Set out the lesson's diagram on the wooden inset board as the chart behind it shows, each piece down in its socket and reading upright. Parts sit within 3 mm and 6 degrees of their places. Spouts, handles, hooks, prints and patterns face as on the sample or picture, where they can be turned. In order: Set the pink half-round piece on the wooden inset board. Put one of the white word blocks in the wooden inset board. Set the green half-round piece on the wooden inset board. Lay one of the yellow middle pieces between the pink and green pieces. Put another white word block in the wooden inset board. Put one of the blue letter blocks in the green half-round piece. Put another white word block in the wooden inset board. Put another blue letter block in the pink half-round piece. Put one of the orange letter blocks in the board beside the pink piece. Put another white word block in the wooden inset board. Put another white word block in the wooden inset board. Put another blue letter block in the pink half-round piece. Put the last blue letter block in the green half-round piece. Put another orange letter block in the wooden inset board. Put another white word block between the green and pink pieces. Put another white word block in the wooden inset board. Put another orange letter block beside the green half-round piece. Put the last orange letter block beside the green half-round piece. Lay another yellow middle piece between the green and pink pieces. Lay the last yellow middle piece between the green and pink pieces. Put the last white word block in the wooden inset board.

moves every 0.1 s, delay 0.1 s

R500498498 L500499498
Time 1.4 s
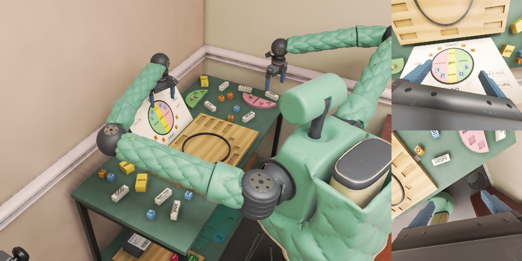C538 R601746655500600500577500564110e718662615 L457747619500600500423500436110e423706498

hold
R500499499
Re492494506 Le502500506
Re492491507 Le502498506
R501498498e492490507 Le501497506
Re492489508 Le501498505
Re491488508 L500500499e501497506
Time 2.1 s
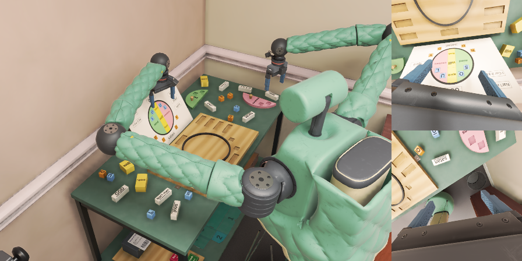C538 R601747655500600500577500564110e718660616 L458747619500600500423500436110e423704498

Re490486509 Le501495506
Re490485510 Le501494505
Re489483510 Le501492505
R500499498e488482510 Le501492505
Re488483510 Le501493505
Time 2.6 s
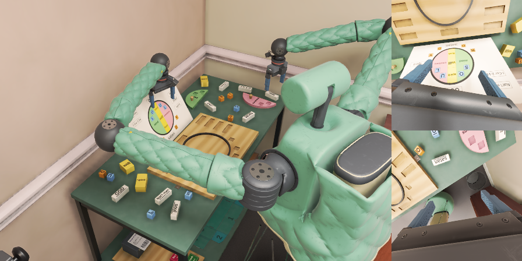C538 R601747655500600500577500564110e717653618 L457747620500600500423500436110e422700498

Re489483511 Le502493505
Re488483511 Le502493506
Re488483511 Le502492506
Re488483511 Le502493505
Re487482511 Le502492505
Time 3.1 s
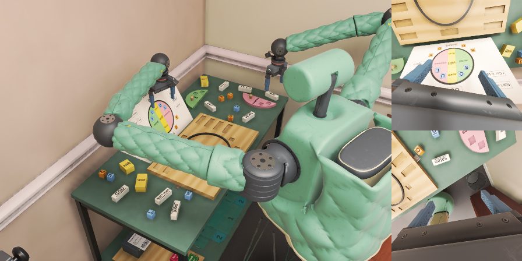C538 R601747655500600500577500564110e715645621 L458747620500600500423500436110e422694498

Re487482511 L500498498e502492506
Re486482511 Le502492506
Re486483511 Le503493506
Re487485511 Le503494506
Re486485511 Le503493506
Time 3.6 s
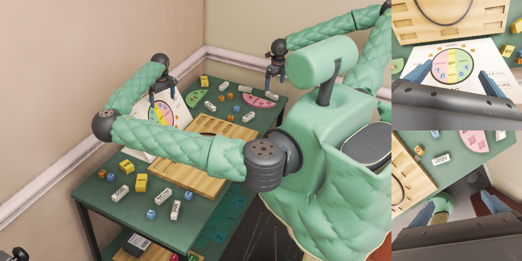C538 R601747655500600500577500564110e712636625 L458747619500600500423500436110e422688497

Re486484511 Le503493507
R501497498e486486510 L500498498e503494507
Re488490509 Le503496506
Re489493508 Le503499507
L500497499
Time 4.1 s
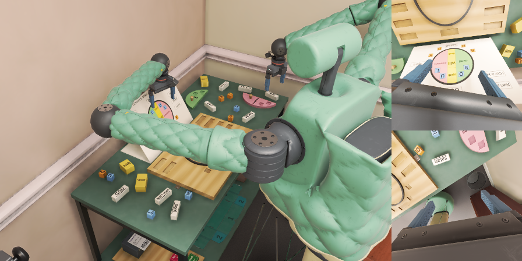C538 R601747655500600500577500564110e709629628 L458747619500600500423500436110e422684497

hold
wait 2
L500498498
hold
hold
B500498502
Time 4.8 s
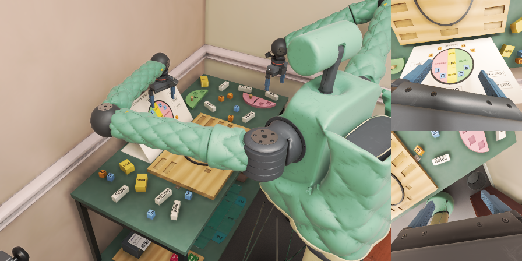C538 R601747655500600500577500564110e709629628 L458747619500600500423500436110e422683497

B499491510
B497479521
B495468532
B495461539
B495459541
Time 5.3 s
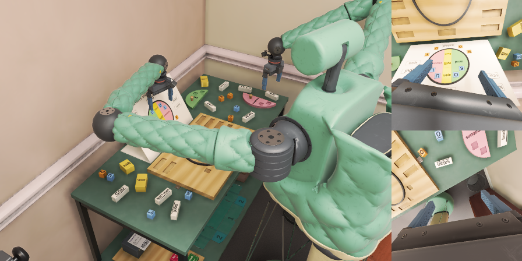C538 R596746658500600500573500568110e707629638 L455747614500600500427500432110e428683491

B495461540
B496467535
R497496496 B497475525
B498488512
hold
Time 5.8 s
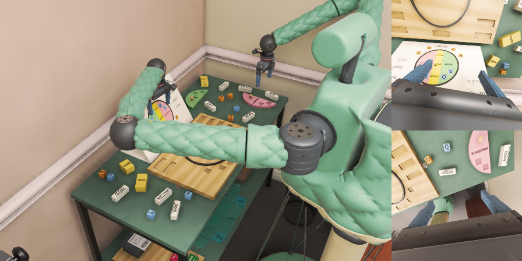C538 R588747667500600500563500577110e698628661 L454747606500600500437500423110e441683478

hold
hold
hold
hold
L501499500
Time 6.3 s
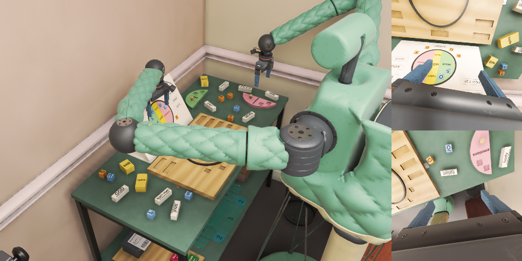C538 R587746666500600500563500578110e698629661 L453747604500600500437500422110e442683478

hold
R501496500501501500500
R503496502501502500500
R506496505501503500500
R508496509501504500500
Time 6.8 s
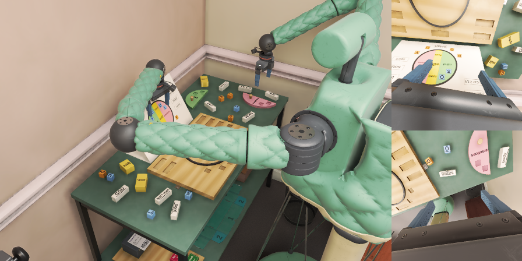C538 R588746668500600500564500577110e699629661 L453747604500600500437500422110e442683478

R510495512501505501500 L501498499
R511495513502506501500
R512495514502507500500e506507500
R513495515502508500500e507509500
R514496516501509500500e509510500
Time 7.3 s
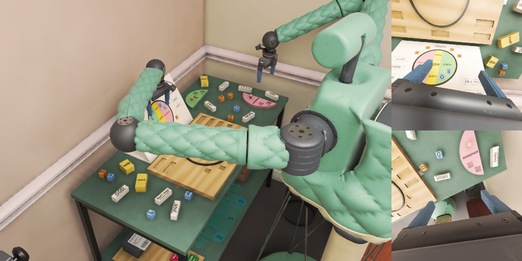C538 R593745675499600503571499570110e706632659 L454747604500600500437500422110e442683478

R515496517502509501500e510509499
R517497518502510501500e511513499
R518497518502510501500e511515499
R518498518501511500500e509516500
R518499517501511500500e508517500
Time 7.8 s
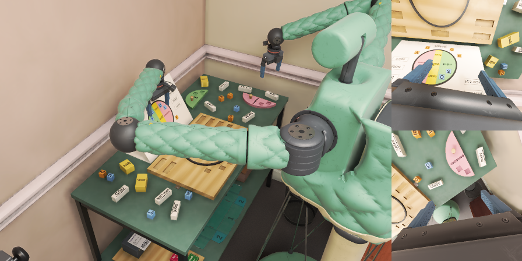C538 R601744685498600505582499557110e717640656 L453747604500600500437500422110e442683478

R517501516501511501500e510519499
R517502516501511501500e511521499
R516504514500511501500e510524500
R515506513500511501500e507531502
R513507512500511500500e507537503
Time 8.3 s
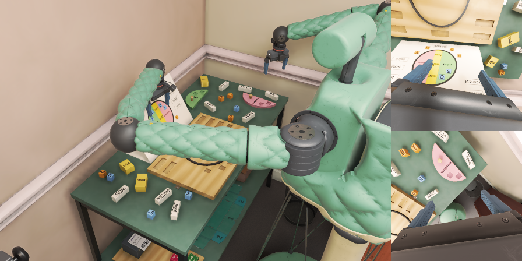C538 R609746694498600506592500538110e726650654 L453747604500600500437500422110e442683478

R510508511500511500500e508544503
R507510509499511501500e508552503
R505511508499510501500e504555504
R502511507499509500500e501557505
R499512506499509501500e498559505 Le503502507
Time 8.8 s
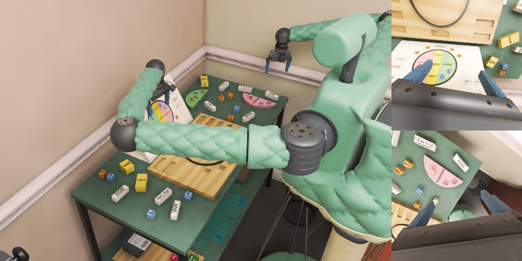C538 R614752701497600505598502519110e730662654 L453747604500600500437500422110e442683478

R496511505499508501500e496555506
R492512504499509501500e490558506
R491511504499508500500e488552507
R491511502499507499500e487547506
R488508502499506500500e484543507
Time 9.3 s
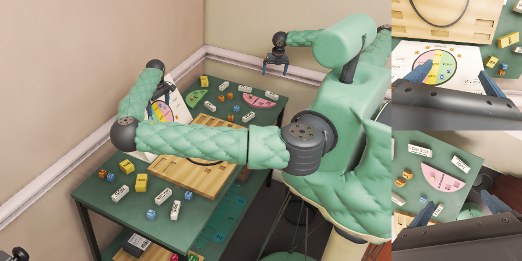C538 R611759704497600503600503503110e728681655 L453747604500600500437500422110e442683478

R486508501499506500500e483539507
R485507500499505500500e481538507
R485506500499505500500e478534508
R485506500500504499500e478530508
R484503499500504499500e477528508
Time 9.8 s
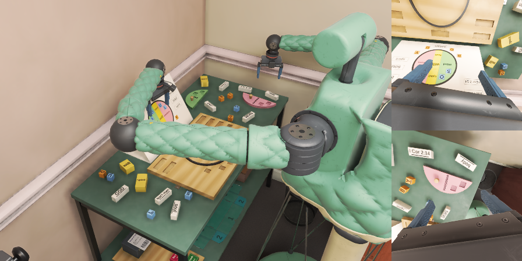C538 R603764706498600500600502493110e722695658 L453747604500600500437500422110e442683478

R485502499500503500500e478525507
R486502499500503500500e480523506
R487501498500503499500e480521506
R488500498e481518506
R489499499500501500500e483515505
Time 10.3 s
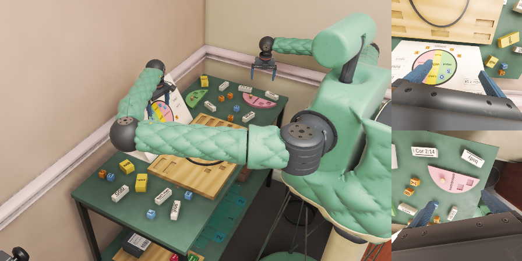C538 R595767706499600500599500487110e714704661 L453747604500600500437500422110e442683478

R491500499500502500500e485514504
R494499499e486512504
R496499498
R497498498
hold
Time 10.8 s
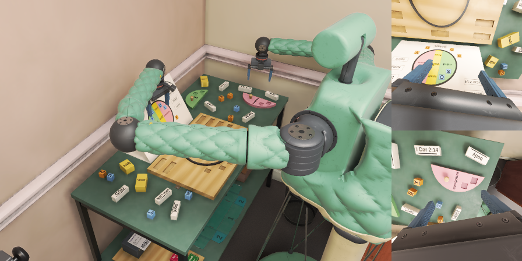C538 R591767706500600500599500484110e710707662 L453747604500600500437500422110e442683478

hold
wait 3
R500497498
R500496497
hold
hold
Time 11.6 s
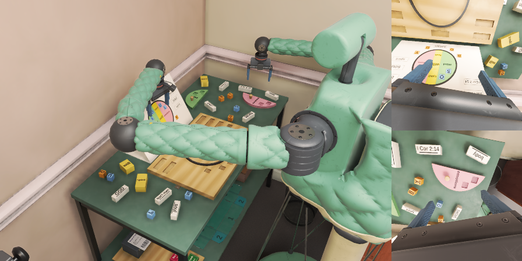C538 R590767706500600500599500485110e710707663 L453747604500600500437500422110e442683477

hold
R499504500500501500460
R497511502501503500460
R494519504501507500460
R493523506500512500460
R491527507500518500470
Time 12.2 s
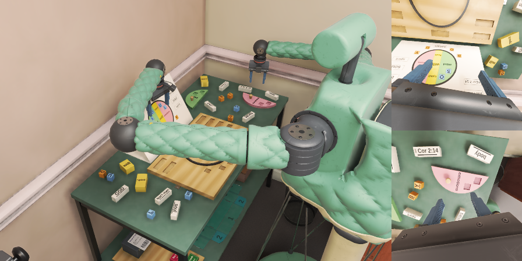C538 R588773707500600500597500477053e708710663 L453747604500600500437500422110e442683478

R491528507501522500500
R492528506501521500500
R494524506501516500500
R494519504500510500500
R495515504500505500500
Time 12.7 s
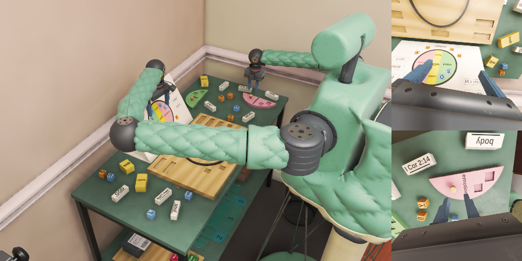C538 R584788712500600500584500446034e702720662 L453747604500600500437500422110e442683478

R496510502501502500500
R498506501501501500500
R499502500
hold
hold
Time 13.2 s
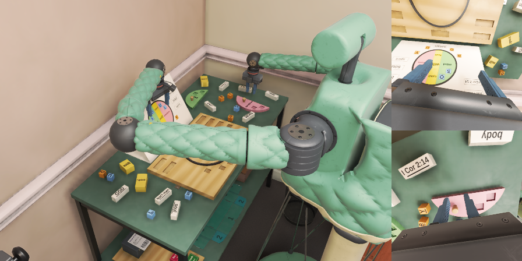C538 R582793713500600500583500444034e699724662 L453747604500600500437500422110e442683477

hold
R496498495
R491498492500501500500
R486498488500503500500
R483498486500504500500
R484498486500504500500e481511502
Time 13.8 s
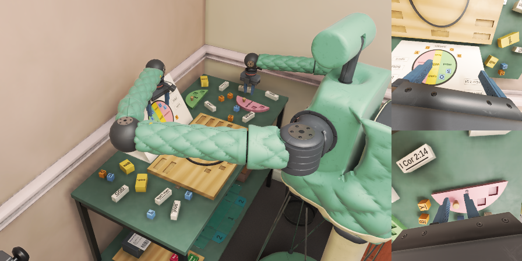C538 R578793710500600500581500441034e696726662 L453747604500600500437500422110e442683477

R487498488500503500500
R491497492
R494498494
R497498497
hold
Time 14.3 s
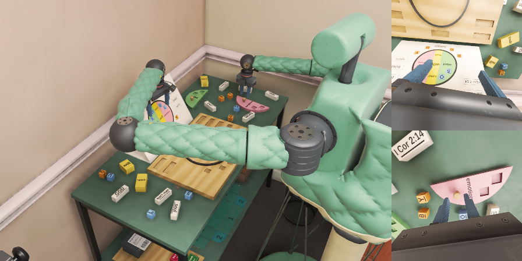C538 R572793706500600500579500439034e692729663 L453747604500600500437500422110e442683478

hold
hold
R500502498
R500507498
R500512498
R500515498
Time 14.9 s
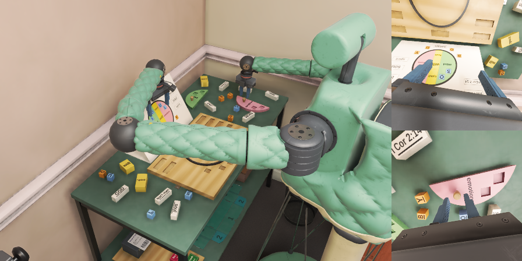C538 R572795705500600500579500439034e691730663 L453747604500600500437500422110e442683478

R501515498
R501513498
R501508499
R500504499
hold
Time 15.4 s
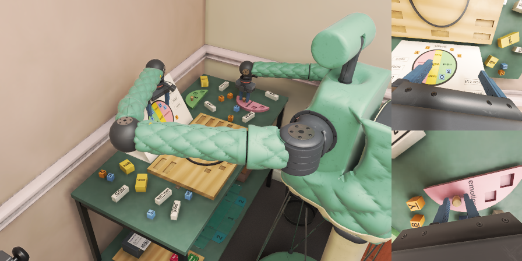C538 R572803705500600500579500439034e691733661 L453747604500600500437500422110e442683478

hold
R501498499500500500467
hold
hold
hold
hold
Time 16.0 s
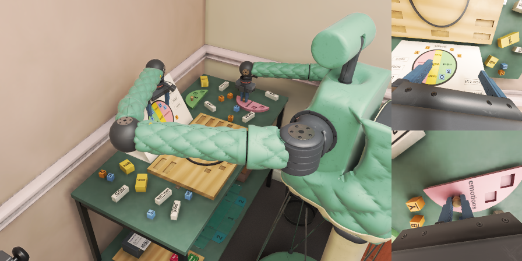C538 R572803705500600500579500439019e691733661 L453747604500600500437500422110e442683478

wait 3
R500491498 L501501492500499500460
R500482498 L502505485500498500460
R500471498 L502510476500495500460
R499465495500498500500 L503513468500490500460
R495466487500492500500 L504517461500483500460
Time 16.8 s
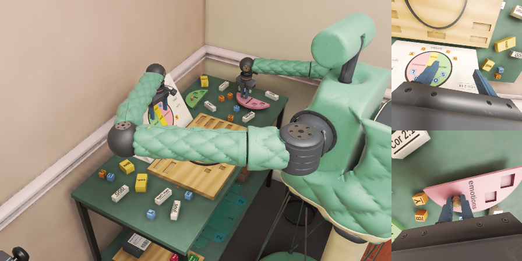C538 R572795705500600500579500439018e691731662 L454750597500600500442500419071e441684472

R491471478500484500500 L504520456501476500477
R488478470500475500500 L504524449501471500500
R486485465500468499500e486500504 L505526445500468499500
R484490461500463499500e484502504 L505527443500467499500
R484492461500462500500 L505526444500468500500
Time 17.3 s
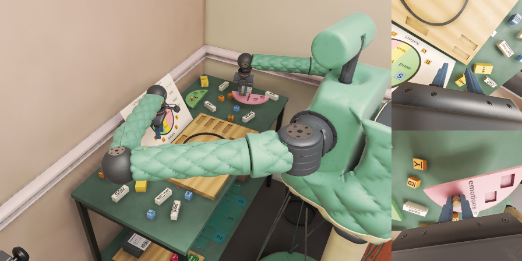C538 R566784691501600501597500476018e690727664 L456763572500600500487500401041e440690449

R483496459499461500500 L505528441499467500500
R484497460499462499500 L506526443500467500500
R484499460500462499500 L506526443500467500500
R484498460500461499500 L505527444500468499500
R483498459500461499500 L505525449500470499500e512506459
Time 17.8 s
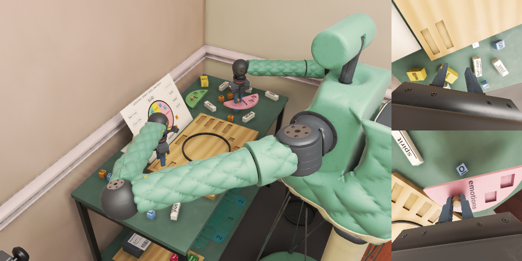C538 R557783670501600501588499547018e684729665 L458778542500600500546500411041e444697421

R483499459500462500500 L504522454500474500500
R483499460500463500500 L503520462500480500500
R484498461500462499500e473506502 L503520469500486500500
R484498460500461499500e472505502 L503518479500492500500
R484498460500461500500e472506501 L502515487500496500500
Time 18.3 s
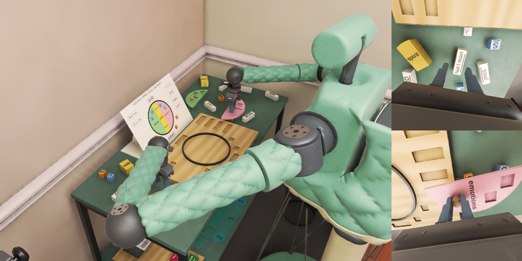C538 R547782649501600502535498593018e673733666 L460790521500600501576500435041e450699400

R484500461500462500500 L502511493
R484499460500461500500 L501508497
R484498461500462500500
R484498460500462500500 L501500500
R485499461500462500500
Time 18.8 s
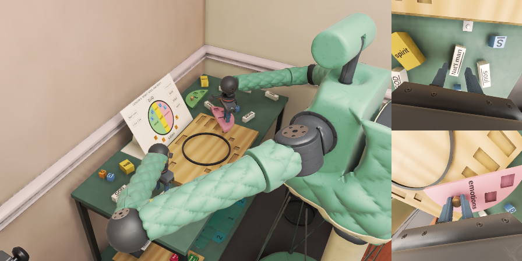C538 R538783628500600502465498594018e659735666 L460795519500600501577500437041e452701398

R485499460500462500500
R485500462500466500500
R486501465500472500500
R488505470500481500500
R491509474500489501500
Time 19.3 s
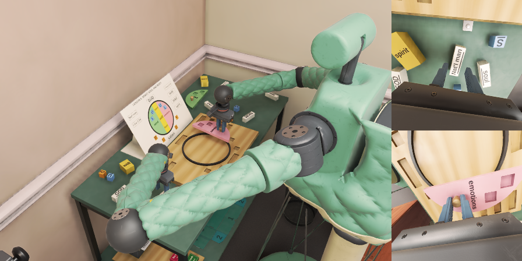C538 R529784608500600502418499557018e643738665 L460795519500600501577500437041e452701398

R495514485500495501500
R499516494
R501513500
R502509500
hold
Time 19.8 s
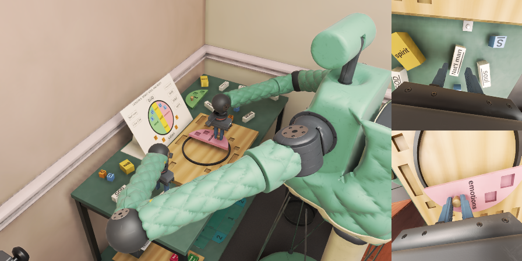C538 R527791603499600502414498551018e638743662 L460795519500600501577500437041e452701398

R501500500
hold
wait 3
R502499501 L502498500
R503499502 L503497500
hold
